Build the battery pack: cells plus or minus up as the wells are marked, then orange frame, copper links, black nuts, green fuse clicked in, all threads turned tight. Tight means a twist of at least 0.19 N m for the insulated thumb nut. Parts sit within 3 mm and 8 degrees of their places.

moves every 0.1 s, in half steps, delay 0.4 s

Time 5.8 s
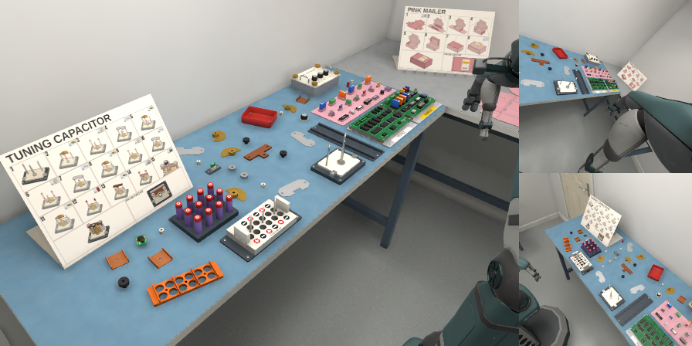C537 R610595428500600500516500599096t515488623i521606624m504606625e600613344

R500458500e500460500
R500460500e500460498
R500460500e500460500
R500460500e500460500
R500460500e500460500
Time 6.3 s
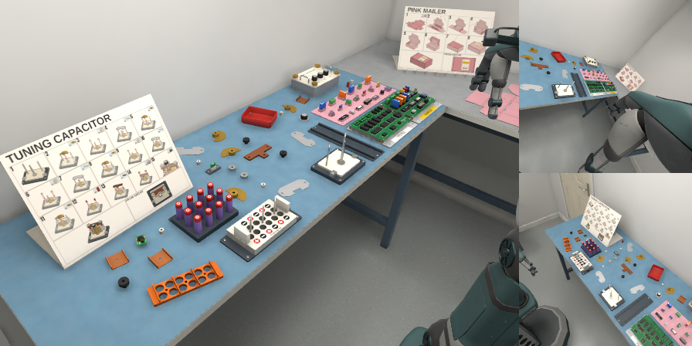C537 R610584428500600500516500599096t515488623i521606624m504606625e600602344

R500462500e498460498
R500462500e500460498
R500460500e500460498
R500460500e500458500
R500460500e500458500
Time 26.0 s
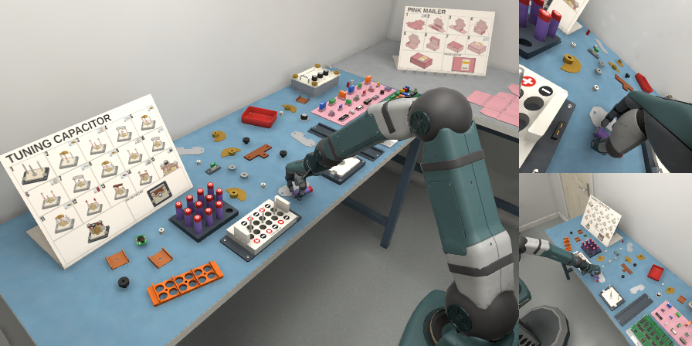C537 R532694485504600501448502586012t515528624i515567625m507544574e579582403

R504494493t500504500
R508488481t500500499i500499500
R513490466t500504498i500495499m500500498
R517500459t500506498i501492498m500500497
R511506470m500500497
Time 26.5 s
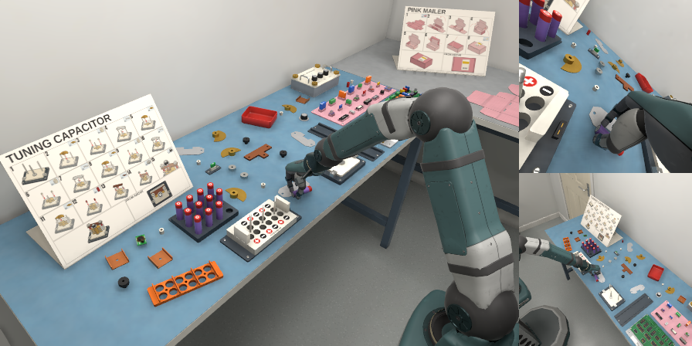C537 R532694484504600500448502586006t515534624i515566625m507544574e579582403

R505510485500500500500t500503500i500497500m500500497
R501510494m500500497
Rm500500497
R500510498t501501499i501496499m500500497
Rm500500497
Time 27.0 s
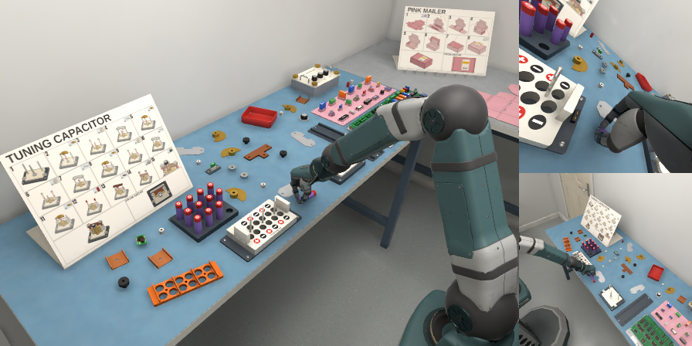C537 R535692477504600501448501585000t515538623i516562624m507544571e582578398

R500500500500500500500
hold
hold
hold
hold
R500500500
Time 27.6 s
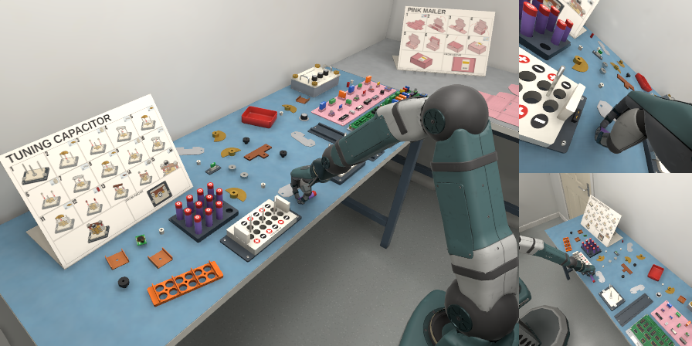C537 R535692476503600501448501585001t515538623i516563625m507544567e582578397

hold
Rt501503500
hold
Rt501502500i500498500
Rt500501500i500499500
Rt500499500i500501500
Rt500496500i500503500
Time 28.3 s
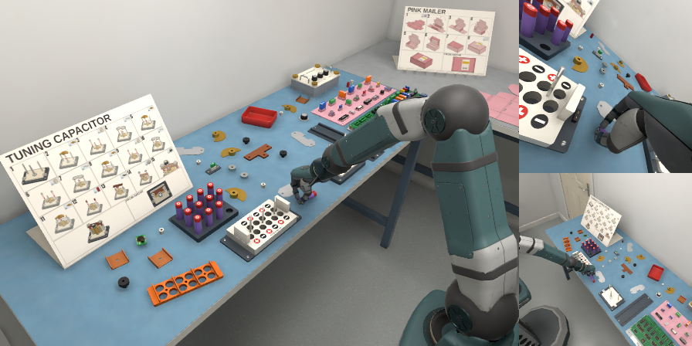C537 R535692476503600501448501585001t515538623i516562625m507544566e582578397

Ri500503500
Ri500503500
Rt500496500i500501500m500500501
Rt500495500m500500504
R500500500t500494500m500500506
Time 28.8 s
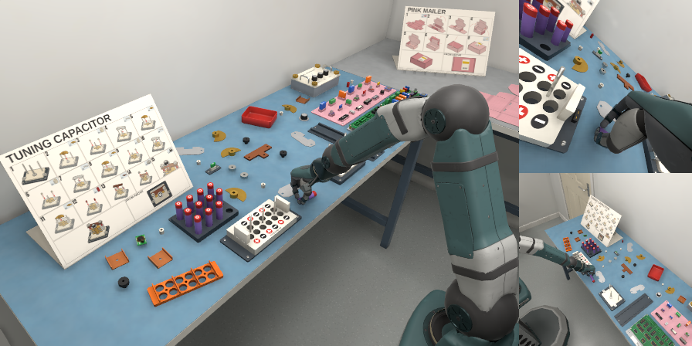C537 R535692476503600501448501585004t515535624i516564625m507544566e582578397

R498506498t500495501i499501501
R498512498498500500500m500499503
R498510498m499500502
Rm499500502
hold
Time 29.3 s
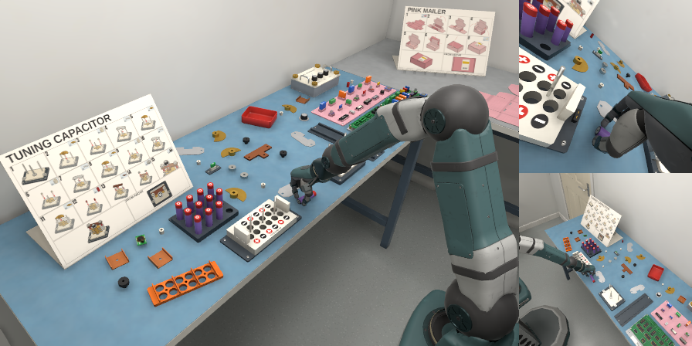C537 R535692476503600501448501585011t515529624i516566625m507544571e582578397

Ri500500499
Rt500499500
R501498504500498498500
R501496506503494497500
R501498506508488493500
R501500504512482492500
R502502502512484492500
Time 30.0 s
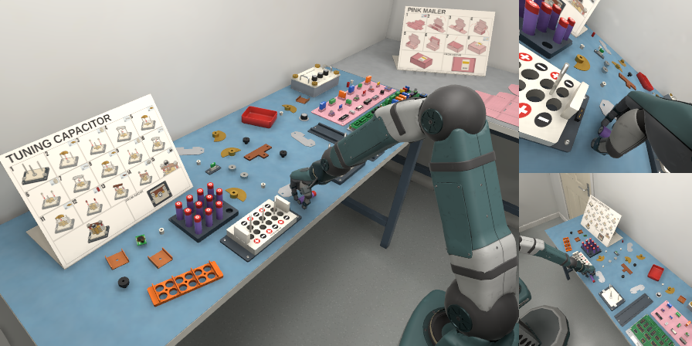C537 R535694476504600500448502585014t515526624i515567625m506543574e581579398

R502504500507490495500
R500502500
hold
hold
Rt500506500i500497501
